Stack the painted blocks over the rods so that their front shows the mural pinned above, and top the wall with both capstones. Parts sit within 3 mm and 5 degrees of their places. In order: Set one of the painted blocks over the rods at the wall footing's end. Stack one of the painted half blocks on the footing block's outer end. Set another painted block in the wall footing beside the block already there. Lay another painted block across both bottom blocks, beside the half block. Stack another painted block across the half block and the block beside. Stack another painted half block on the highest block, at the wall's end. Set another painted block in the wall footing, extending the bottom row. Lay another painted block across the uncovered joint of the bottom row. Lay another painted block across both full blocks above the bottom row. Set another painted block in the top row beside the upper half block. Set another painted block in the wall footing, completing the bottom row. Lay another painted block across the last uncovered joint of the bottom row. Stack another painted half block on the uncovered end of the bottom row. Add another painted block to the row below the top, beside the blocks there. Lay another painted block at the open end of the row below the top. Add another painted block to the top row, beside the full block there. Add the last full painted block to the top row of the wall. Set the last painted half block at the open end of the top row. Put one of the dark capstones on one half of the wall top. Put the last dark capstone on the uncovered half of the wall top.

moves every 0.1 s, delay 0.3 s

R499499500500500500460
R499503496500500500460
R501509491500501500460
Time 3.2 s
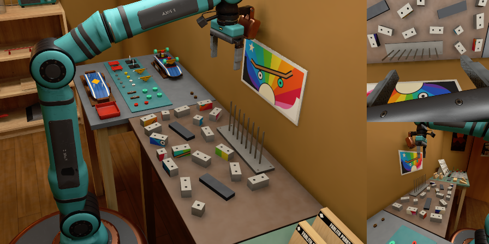C532 R533622534500600500447500585110

R504521480500502500464
R509533468500503500500
R512544458500504500500
R515550453500504499500
R517553451500504499500
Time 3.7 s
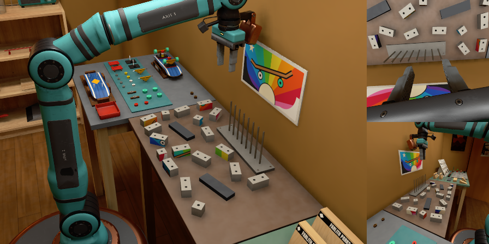C532 R534626530500600500448500586051

R519554450500504499500
R520554450499504500500
R520553451499504500500
R520553451499503500500
R520552451499503499500
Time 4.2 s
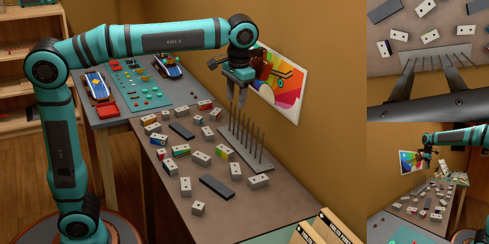C532 R542649509500600501454499589051

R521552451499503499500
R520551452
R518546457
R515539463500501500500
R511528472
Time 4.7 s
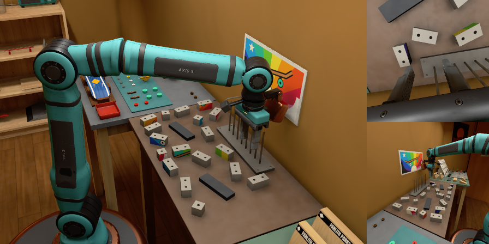C532 R551673488500600500458500591051

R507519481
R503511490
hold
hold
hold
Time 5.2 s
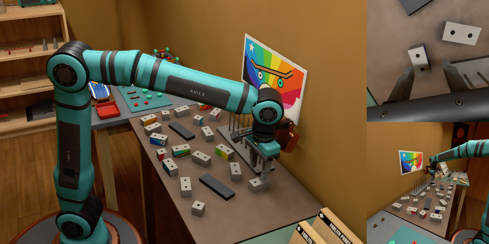C532 R557687474500600501459499591051

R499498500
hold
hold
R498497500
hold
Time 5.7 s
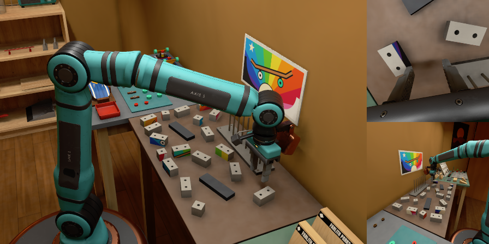C532 R557688474500600500459500591051

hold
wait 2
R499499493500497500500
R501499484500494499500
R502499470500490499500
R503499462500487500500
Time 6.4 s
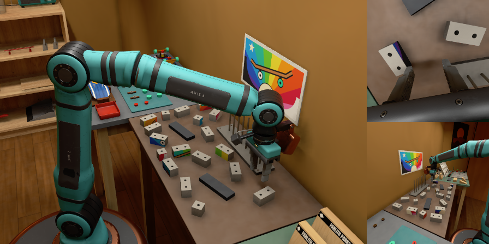C532 R557688473500600500459500591051

R503499464499488500500
R502498474499491500500
R501498486
R499498494500498500500
hold
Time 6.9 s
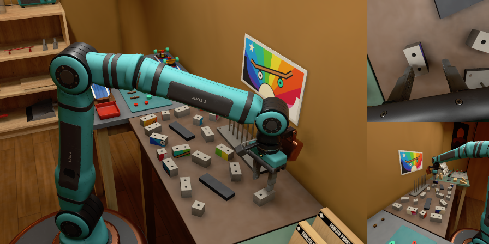C532 R559688462500600500447500585051

hold
hold
R499508501
R499517501
R499520501
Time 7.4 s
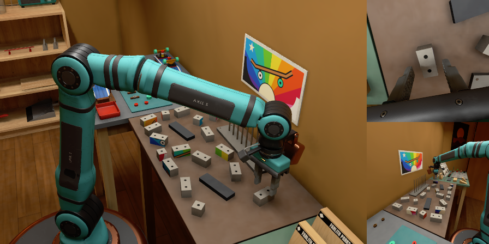C532 R559688458500600500443500582051

R499515500
R499508500
hold
hold
R499498500500500500460
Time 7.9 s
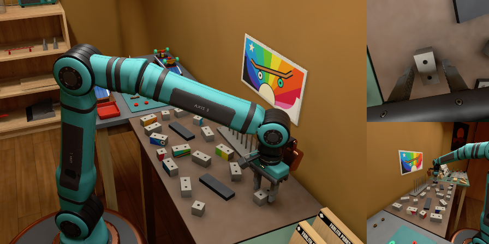C532 R559694458500600500443500582051

R499498500500500500460
R499499500500500500460
R499499501500500499490
R499499501500500499490
R499499501500500500490
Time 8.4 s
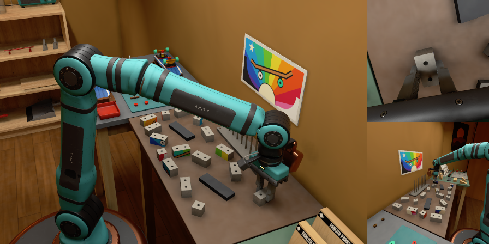C532 R559695458500600500443500582029

R499499500
R499499500500500500500
hold
hold
hold
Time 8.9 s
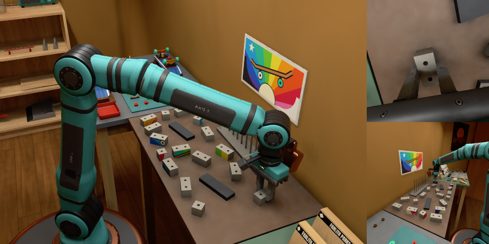C532 R559695458500600500443500582029

hold
R498491502500498499500
R496483506500495499500
R492470519500487500500
R487462532500479500500
R484457544500473500500
R482455551500471500500
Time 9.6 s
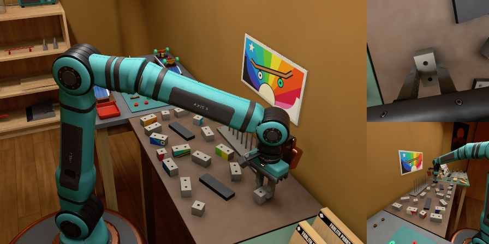C532 R559692459501600500440500580029

R482457556500470500500
R482460559500471500500
R482463561500471500500
R483465563501472500500
R485468565501472501500
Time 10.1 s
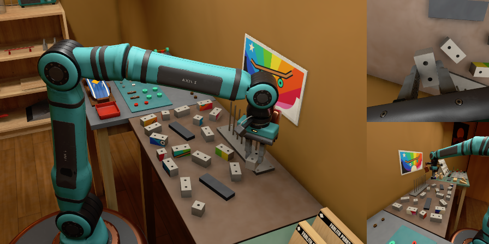C532 R552674479501600499413501550029

R486471567501472500500
R488476569501472500500
R489479570501473500500
R492485571501474500500
R494490569500475501500
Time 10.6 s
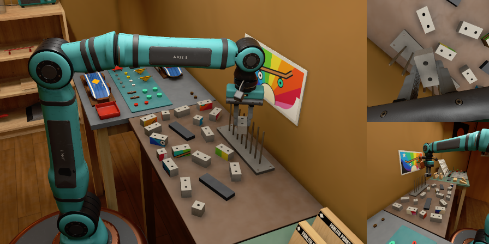C532 R546661507501600500400501509029

R497495561500478501500
R499499551501481500500
R501502537501487500500
R501502524501492500500
R501502513500496500500
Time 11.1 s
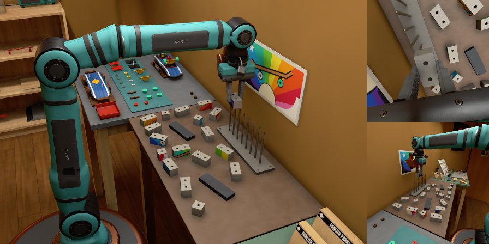C532 R543656536500600499404500472029

hold
hold
hold
hold
hold
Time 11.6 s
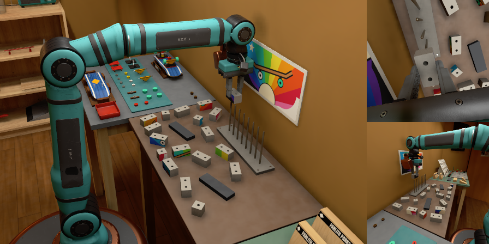C532 R544657544500600500407500462029

hold
R499499499
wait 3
R499505500
R499510500
R499513500
R499513499
R499519499
R499528500501500500500
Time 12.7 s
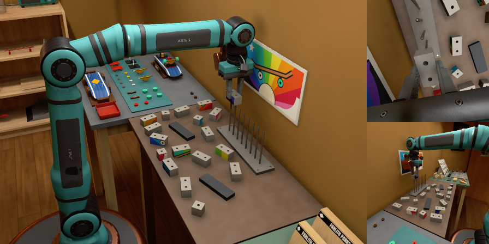C532 R544659544500600500407500462029

R499538500
R499544500
R498544500
R498539500
R499525500
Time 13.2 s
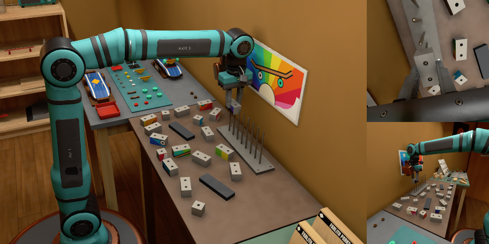C532 R544669544500600500407500462029

R499513500
hold
R499500500500500500521
hold
hold
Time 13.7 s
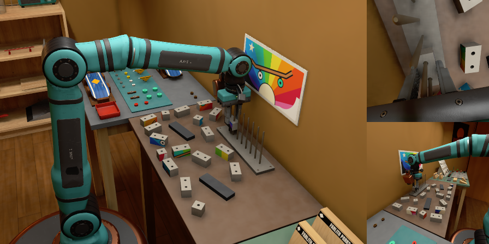C532 R544685544500600501407500462029

hold
hold
hold
R499490499
R499479499
R499460499
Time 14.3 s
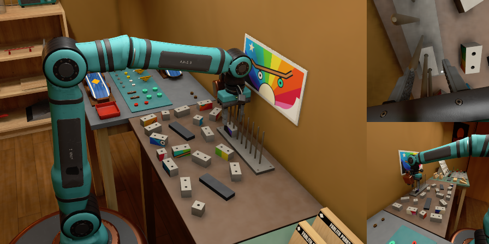C532 R544685544500600501407500462050

R498446498
R494440485500501500500
R489444469500503500500
R482460450500509500500
R478477439500514500500
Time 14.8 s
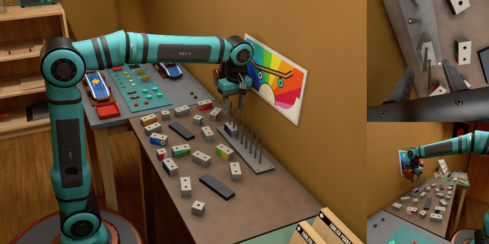C532 R544671543500600501407500462050

R475496433499518500500
R474507431499520500500
R474516431499520500500
R474520432499520500500
R475524433499519500500
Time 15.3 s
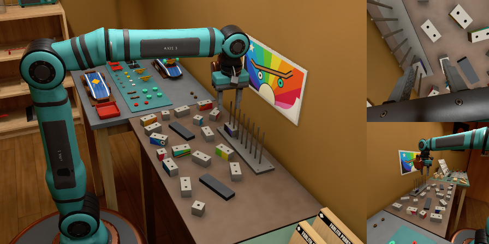C532 R536659520500600501402500479050

R475526433499518500500
R476528433499518500500
R476528433499517500500
R476529433499516500500
R476529434499515500500
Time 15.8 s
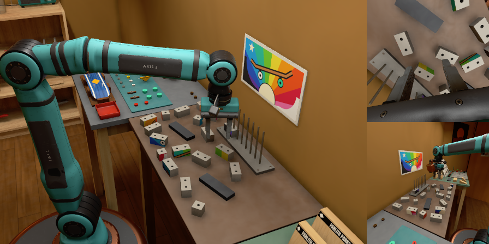C532 R526668491500600501400500507050

R477529435499515500500
R478527437499514500500
R481523444499512500500
R484519453499509500500
R488514466499506500500
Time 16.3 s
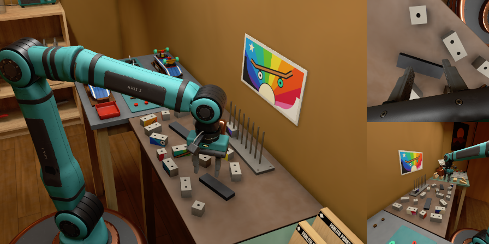C532 R516681463500600501405500531050

R492510478499504500500
R495505489
hold
hold
hold
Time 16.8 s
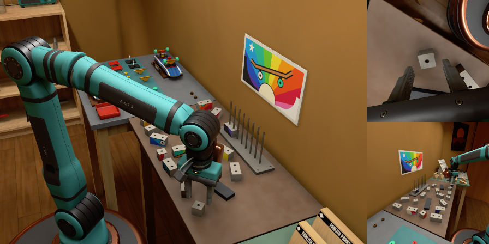C532 R510688446501600501409500542050

R499508500
R499517500500501500500
R499520500
R499516500500501500500
hold
hold
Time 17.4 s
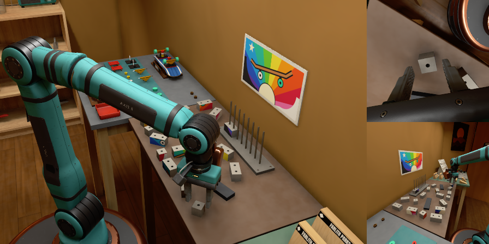C532 R510691445500600500409500542050

hold
R499499500500500500460
R499499500500500500460
R499499500500500500460
R499499500500500500490
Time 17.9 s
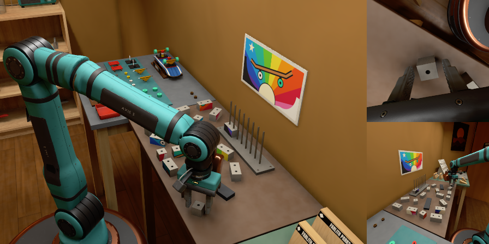C532 R510695445500600500410500543050

R499499500500500500490
R499499500500500500490
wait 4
R499493504500499499500
R501485510500497499500
R506476525500492500500
R511470541500488500500
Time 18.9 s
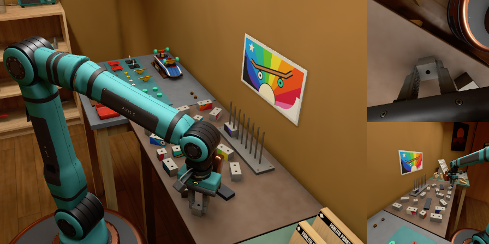C532 R510695445500600500410500543029

R515467554500485500500
R517465561500484500500
R518466564500484500500
R519467565501485500500
R520469566501485500500
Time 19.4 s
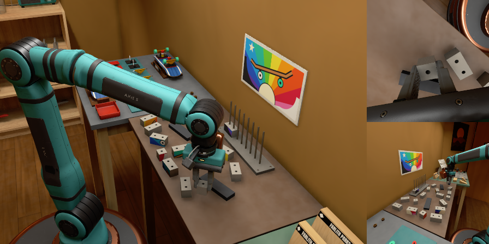C532 R515684460500600500404500529029

R520470566501485500500
R521472567501485500500
R521474567501486500500
R521475568501486500500
R521476569501485500500
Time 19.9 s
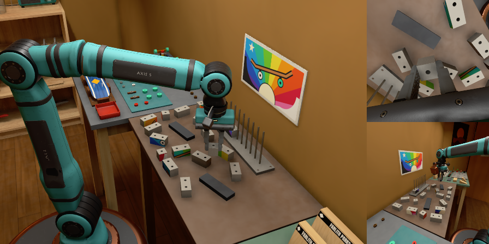C532 R523671488500600499400500506029

R521478569501485500500
R522481569501485500500
R521484568501486500500
R520487566501486500500
R517491559501487500500
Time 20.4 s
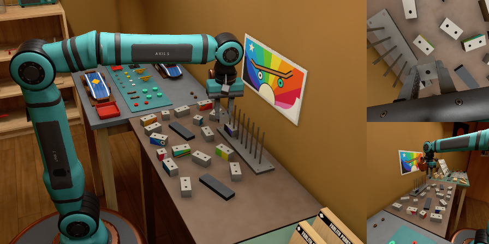C532 R533661518500600499401500484029

R515495549501489500500
R510499535501492499500
R506501522501495499500
R502500511
R500500504500499500500
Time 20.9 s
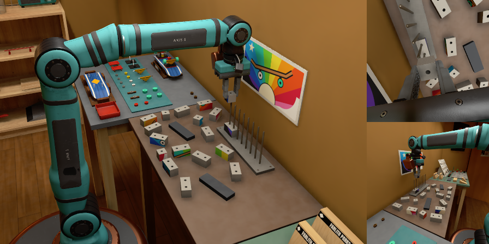C532 R541657543500600500406500466029

R500500501
hold
hold
R499504499
R499510499
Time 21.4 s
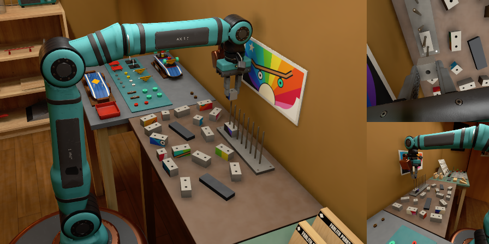C532 R543657547500600500407500462029

R499513499
R499513500
R499519500
R499528500
R499538500
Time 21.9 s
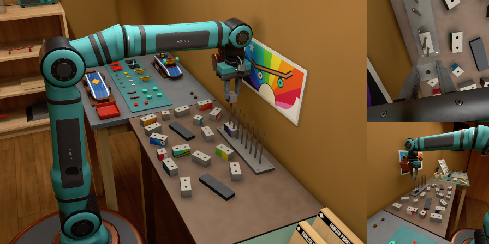C532 R543661547500600500407500463029

R499544500
R499543500
R499538500
R499525500
R499513500
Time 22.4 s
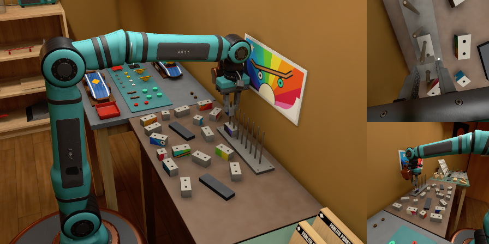C532 R543676547500600500407500463029

hold
R499500499500500500521
hold
hold
hold
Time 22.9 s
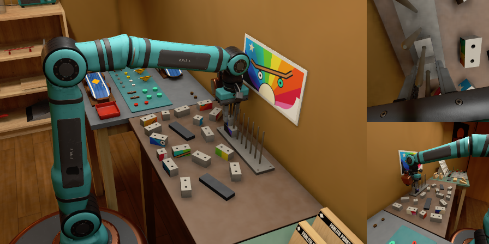C532 R543685547500600500407500463030

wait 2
R499491500
R499481500
R499463500
R498450501501502500500
R493446504500511500500
R487453508500522500500
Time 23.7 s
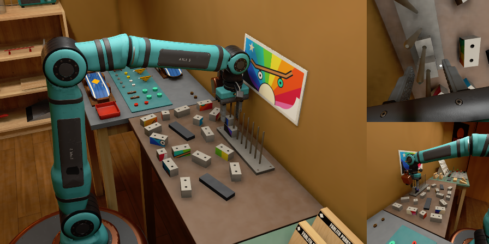C532 R543683547500600500407500463050

R479465513500532500500
R473476517500537500500
R468486520500540500500
R465493521500540500500
R464498523500540500500
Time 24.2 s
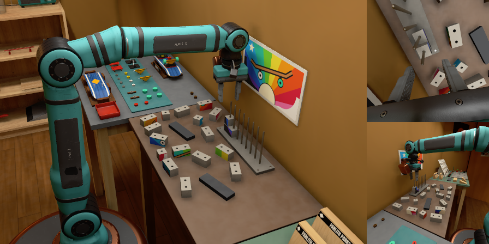C532 R540663550500600500401500483050

R462501523500540500500
R461505524500540500500
R461507524501540500500
R460509525501540499500
R461510526501540500500
